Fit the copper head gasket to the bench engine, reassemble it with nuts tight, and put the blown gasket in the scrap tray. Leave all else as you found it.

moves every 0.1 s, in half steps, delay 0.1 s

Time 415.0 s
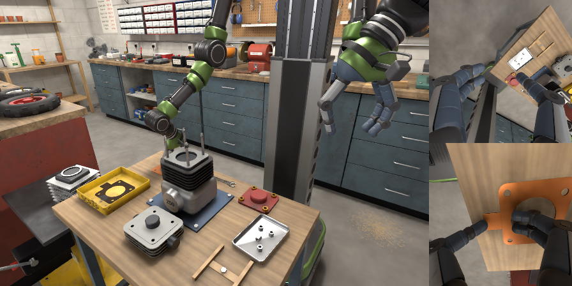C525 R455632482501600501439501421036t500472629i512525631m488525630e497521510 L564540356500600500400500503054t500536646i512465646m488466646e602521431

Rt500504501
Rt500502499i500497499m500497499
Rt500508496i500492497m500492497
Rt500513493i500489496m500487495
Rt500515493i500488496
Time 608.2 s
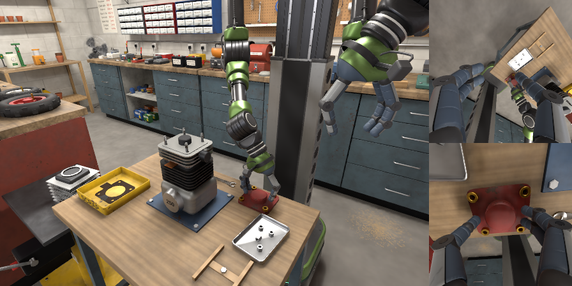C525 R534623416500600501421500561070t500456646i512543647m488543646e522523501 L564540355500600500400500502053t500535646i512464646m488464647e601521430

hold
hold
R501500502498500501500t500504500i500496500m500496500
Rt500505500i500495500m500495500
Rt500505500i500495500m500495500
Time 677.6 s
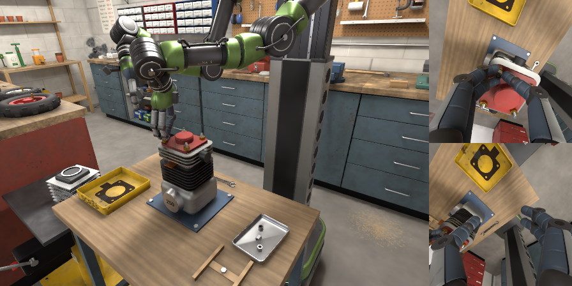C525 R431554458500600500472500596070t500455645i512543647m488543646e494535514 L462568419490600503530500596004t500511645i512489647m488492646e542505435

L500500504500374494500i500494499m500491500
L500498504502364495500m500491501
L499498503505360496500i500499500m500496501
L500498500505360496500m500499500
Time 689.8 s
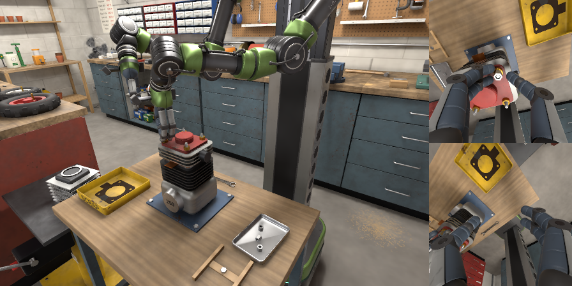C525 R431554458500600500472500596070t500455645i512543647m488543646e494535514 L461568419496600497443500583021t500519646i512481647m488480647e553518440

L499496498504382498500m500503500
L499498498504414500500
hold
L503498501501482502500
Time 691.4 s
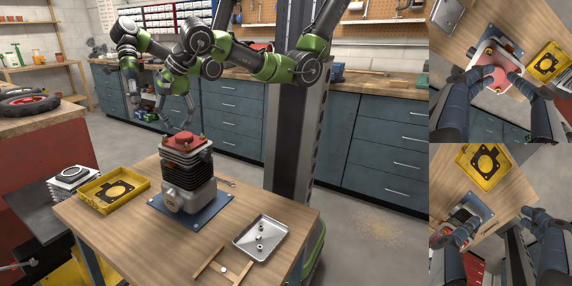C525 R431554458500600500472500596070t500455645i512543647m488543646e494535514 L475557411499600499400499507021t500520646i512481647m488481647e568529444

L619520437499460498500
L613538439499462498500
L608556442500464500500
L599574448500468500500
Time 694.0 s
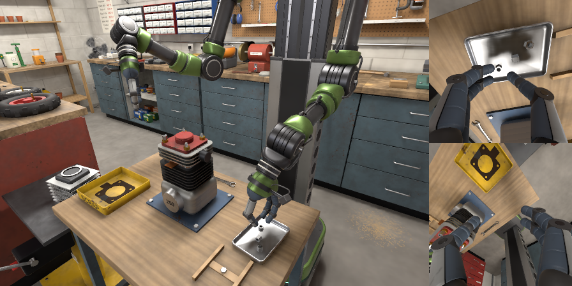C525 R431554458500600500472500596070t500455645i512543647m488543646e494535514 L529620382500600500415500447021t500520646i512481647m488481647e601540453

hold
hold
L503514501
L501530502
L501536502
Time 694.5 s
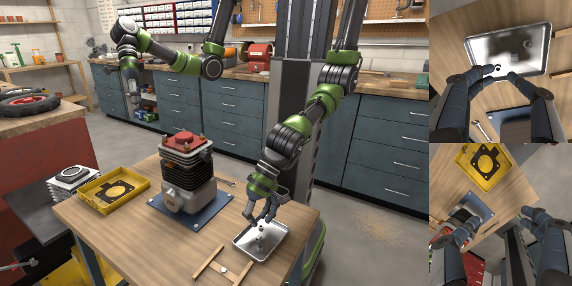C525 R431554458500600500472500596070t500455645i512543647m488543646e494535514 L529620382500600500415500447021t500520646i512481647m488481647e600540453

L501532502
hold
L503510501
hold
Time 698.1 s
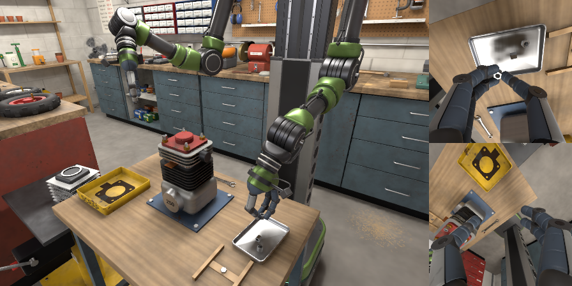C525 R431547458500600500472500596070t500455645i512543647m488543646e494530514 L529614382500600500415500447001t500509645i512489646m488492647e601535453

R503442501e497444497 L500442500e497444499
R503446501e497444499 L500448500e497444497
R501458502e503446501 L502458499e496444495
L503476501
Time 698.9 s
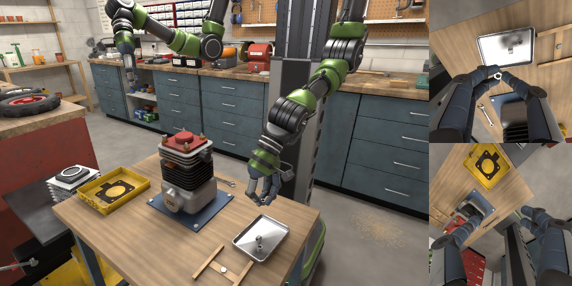C525 R431536458500600500472500596070t500455645i512543647m488543646e494517514 L529603382500600500415500447001t500509645i512490646m488492646e600521452

L473458529498508501500
L453432548498516501500
L443416561500520500500
L435406568499524498500
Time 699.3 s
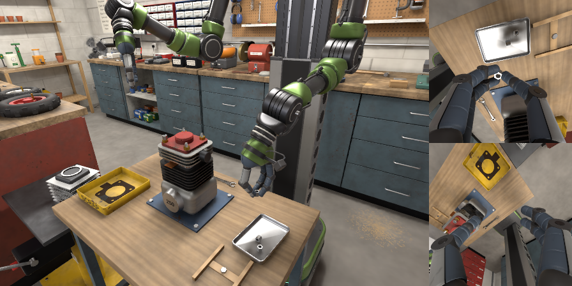C525 R431536458500600500472500596070t500455645i512543647m488543646e494517514 L524596387500600499413499451001t500509645i512490646m488492646e601522454

R503498501 L432402570500524500500
L430402571500524500500
L430402571500524500500
L431402572502524499500
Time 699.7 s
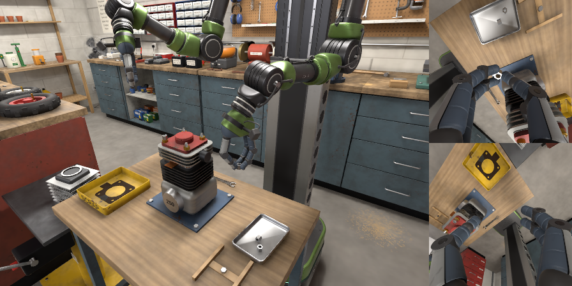C525 R431536458500600500472500596070t500455645i512543647m488543646e494517514 L513580398500600499407499463001t500509645i512490646m488492646e600522456

L431402572500524500500
L427406574502526499500
L424416577500526500500
L422442578500524500500
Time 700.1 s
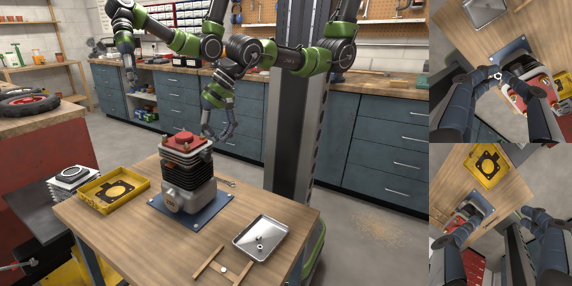C525 R431535458500600500472500596070t500455645i512543647m488543646e494517514 L501565409500600498403500477001t500509645i512490646m488492646e595521455

L428472576500518500500
L445506555503506501500
L468526533503494501500
L488526514503490501500
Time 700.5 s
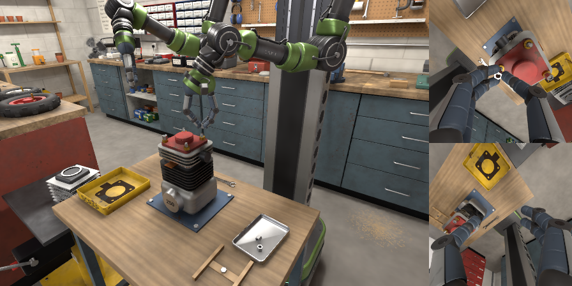C525 R431536458500600500472500596070t500455645i512543647m488543646e494517514 L489561420501600498401500485001t500509645i512490646m488492646e586519454

L500516504
hold
hold
hold
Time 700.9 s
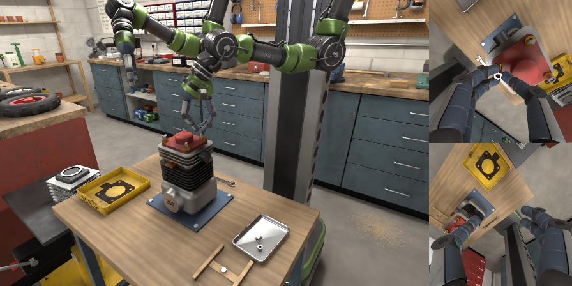C525 R431535458500600500472500596070t500455645i512543647m488543646e494517514 L488564421500600499402500482001t500509645i512490646m488492646e586519455

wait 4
L504498500
hold
hold
L504506498
L504512498501500502500
L504518498
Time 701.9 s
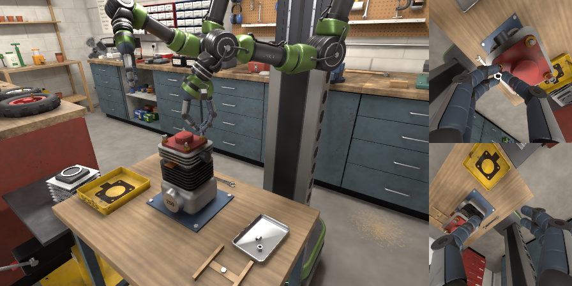C525 R431535458500600500472500596070t500455645i512543647m488543646e494517514 L488564421500600499402500482001t500509645i512490646m488492646e586519455

L504516500
hold
Lm500504499
hold
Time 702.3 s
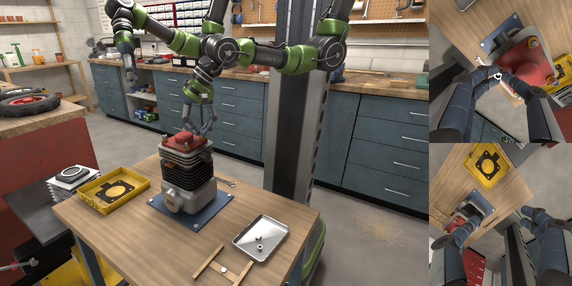C525 R431535458500600500472500596070t500455645i512543647m488543646e494517514 L488567421500600500402500481001t500509645i512490646m488492646e587519455

hold
L503498501500512500500t500491496m500506497
L503498501498526501500i500507497
L503498501496546500500
L503498503494564500500
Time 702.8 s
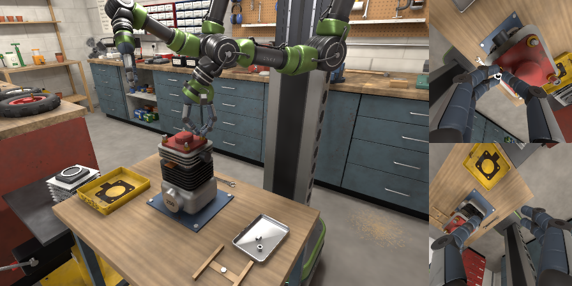C525 R431536458500600500472500596070t500455645i512543647m488543646e494517514 L488567421500600500401500487001t500509645i512490646m488492646e587519454

L505498502494584500500
L506500504492600501500
L508500503493610503500
L508500503493616505500
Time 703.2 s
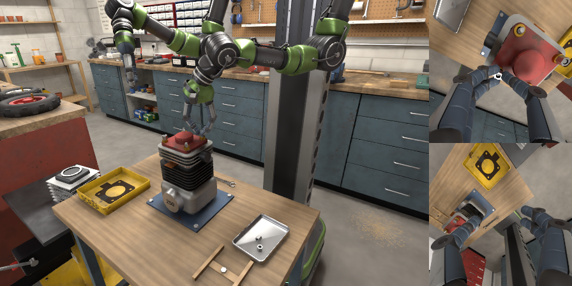C525 R431535458500600500472500596070t500455645i512543647m488543646e494517514 L488567421499600496404500528001t500509645i512491646m488493646e585519453

L508500503494616507500
L509500501495616509500
L509500501495616509500
L508500499497616508500
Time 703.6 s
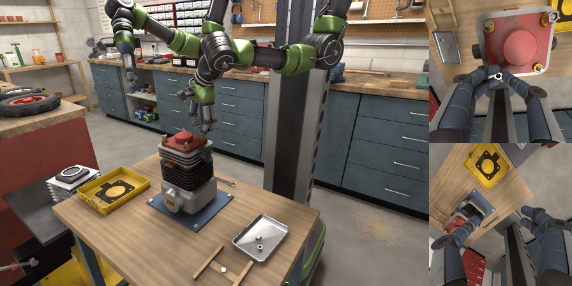C525 R431535458500600500472500596070t500455645i512543647m488543646e494517514 L489567422493600494440500580001t500509645i512491646m488493646e581517449

L508500499499616507500
L507500497501610508500
L507500497500580506500
L506498498502546504500
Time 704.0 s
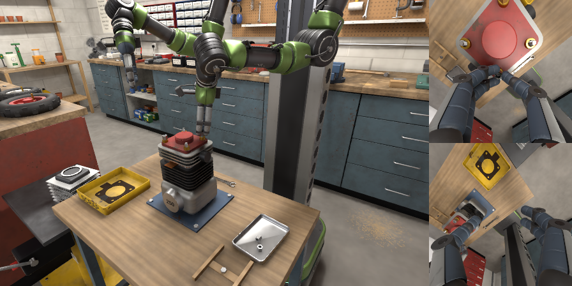C525 R431535458500600500472500596070t500455645i512543647m488543646e494517514 L490567422486599500500500600001t500509645i512490646m488493645e574513445

hold
hold
Lt500492497i500506498m500504499
hold
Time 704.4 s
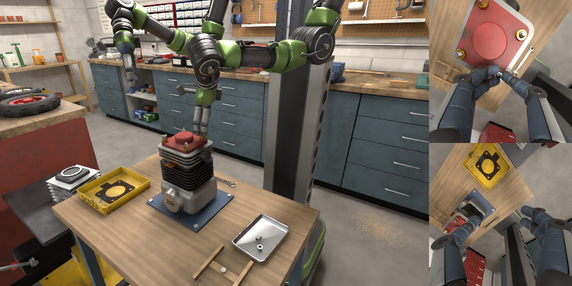C525 R431535458500600500472500596070t500455645i512543647m488543646e494517514 L490567422484599504520500598001t500509645i512490646m488493646e572512443

L503498501498498501500t500496499i500503499m500502500
L503498501498496501500t500500499i500500499m500501500
L501498502500488500500t500501500i500499500m500499500
L501498502499478498500t500503500i500497500m500497500
L499500503500452496500t500504500i500496500m500496500
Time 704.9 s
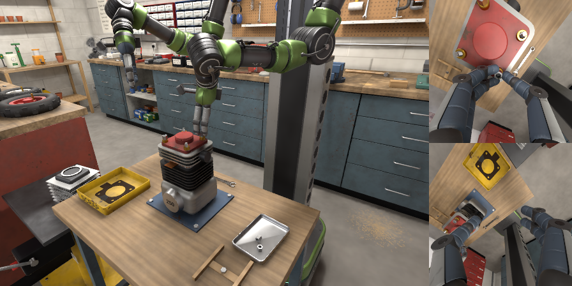C525 R431535458500600500472500596070t500455645i512543647m488543646e494517514 L490567422484599503518500598003t500511645i512489646m488492646e572512443

L500500504500420494500t500507500i500493500m500492500
L498498505501392493500i500494500m500492500
L497498503503378492500i500497500
L496496502506372493500m500497500
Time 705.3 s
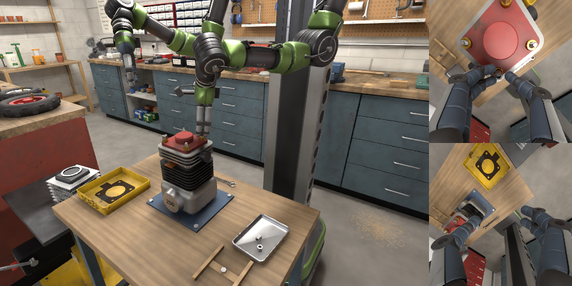C525 R431536458500600500472500596070t500455645i512543647m488543646e494517514 L489567422488599497481501598016t500517646i512483646m488485646e576514446

L497498499508370492500
L499498498508370494500
L498498496509370496500
L498498496508392499500
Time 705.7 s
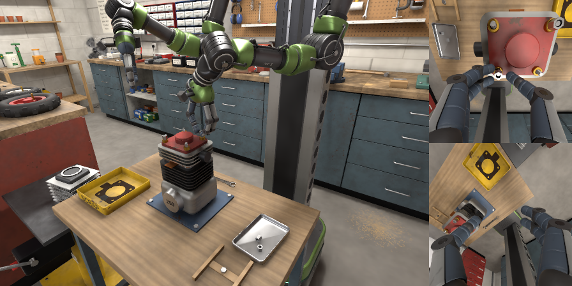C525 R431535458500600500472500596070t500455645i512543647m488543646e494517514 L489567422497600495421501561019t500518646i512482646m488482646e583517451

L500498500505430502500
hold
hold
Lt500501500
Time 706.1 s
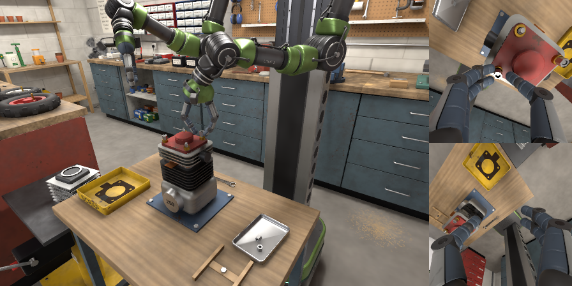C525 R431535458500600500472500596070t500455645i512543647m488543646e494517514 L488567421499600497402499518018t500518645i512482646m488482646e586519453

hold
Lt500502500
L503498501500496500500t500498500i500503500m500502500
L503500497504466498500t500496500i500505500m500504500
L502500495506432498500
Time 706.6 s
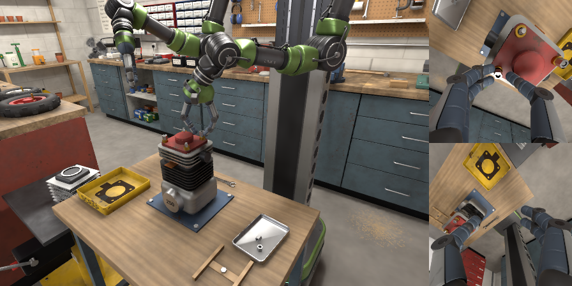C525 R431535458500600500472500596070t500455645i512543647m488543646e494517514 L488567421499600497401499516018t500518645i512483646m488482646e586519453

L502500495506430500500t500496500i500505500m500504500
Lt500496500i500505500m500504500
L502498499501484502500t500496500i500505500m500504500
L503498501498504501500t500496500i500505500m500499500
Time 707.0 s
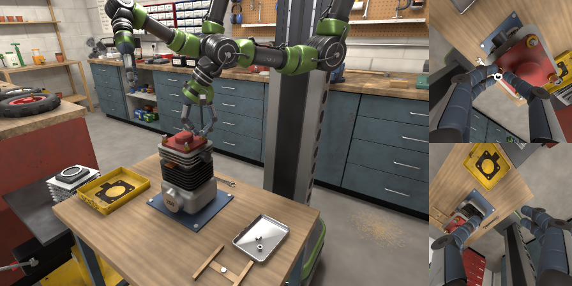C525 R431535458500600500472500596070t500455645i512543647m488543646e494517514 L488567421500600500401500484008t500512645i512488647m488486646e586519454

L503498501496542500500t500496500i500500499
L502500504493584499500t500497499i500503499m500504499
L502500506492616501500t500494496i500506497m500508497
L505500507491632504500m500508498
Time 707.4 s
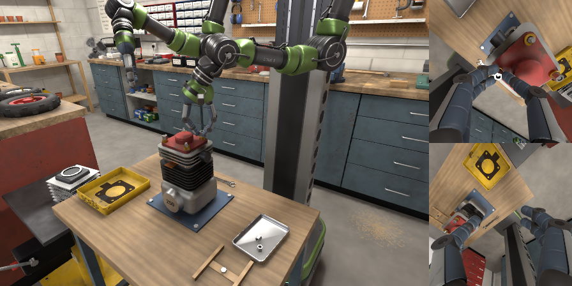C525 R431535458500600500472500596070t500455645i512543647m488543646e494517514 L488567421500600498400500501005t500510646i512489647m488486646e586519454

L507498506492636506500t500493496i500506497
L506496504490638508500t500491497i500506498m500507498
L508496503493638509500t500490496i500507498
L509496501496638510500t500489495i500508497m500506497
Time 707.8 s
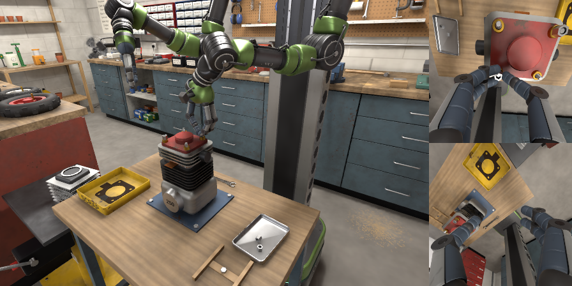C525 R431536458500600500472500596070t500455645i512543647m488543646e494517514 L489567421496600494427501568002t500510644i512492646m488490646e582517450

L510496498498638512500
L509496496500634511500t500489495m500507497
L507496497501598508500
L505496496502556504500
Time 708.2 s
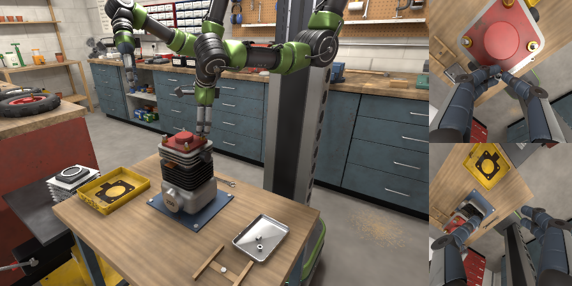C525 R431536458500600500472500596070t500455645i512543647m488543646e494517514 L489567422486599499495501600001t500509644i512492646m488490645e575514445

hold
L504496498500506500500t500490496m500506498
Lt500489495i500508496
hold
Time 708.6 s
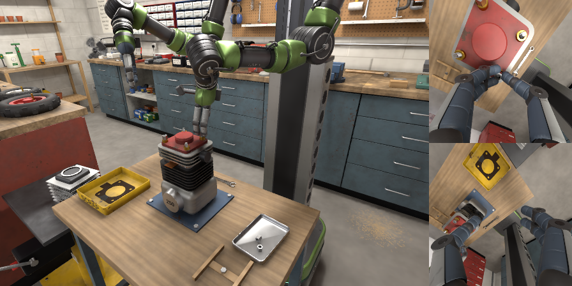C525 R431535458500600500472500596070t500455645i512543647m488543646e494517514 L490567422485599504520499598001t500509644i512492646m488490645e571512443

Lt500494498i500505498m500504499
L503496497498496501500t500499500i500501500m500501500
L503498497498488501500t500502500i500499500m500499500
L502498499499476498500t500502500i500497500m500497500
L500498500498454496500t500503500i500496500m500496500
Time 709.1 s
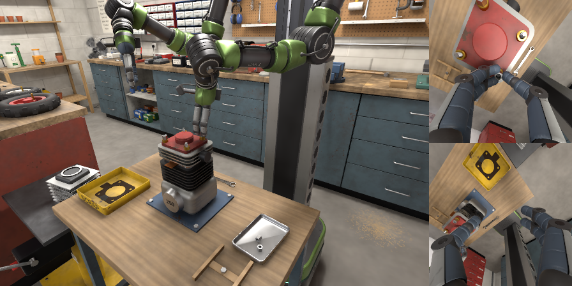C525 R431535458500600500472500596070t500455645i512543647m488543646e494517514 L490567422485599503519500598004t500511645i512491647m488490646e572512443

L499500503500424494500t500505500i500492500m500494500
L497500503501396493500t500506500
L497498503503378492500
L499498503505372491500t500502500m500499501
